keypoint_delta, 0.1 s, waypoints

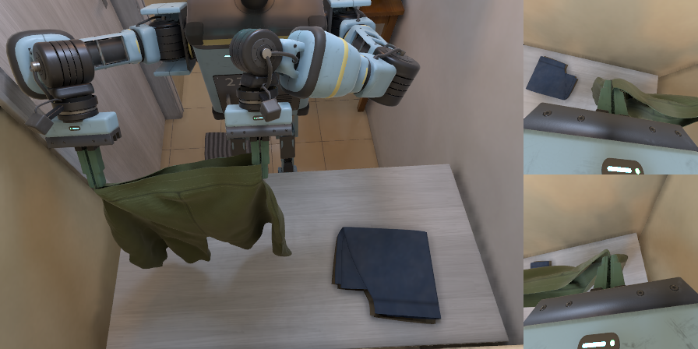R -326 567 290, 3 79 -62, -100 0 -4, 3. L -19 564 301, 2 78 -62, -100 -1 -4, 2. Base. Camera 1153, -3 89 46, 100 3 0

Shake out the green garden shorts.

R501499500502501501493501501 L501500500503499500494499500 B500501500
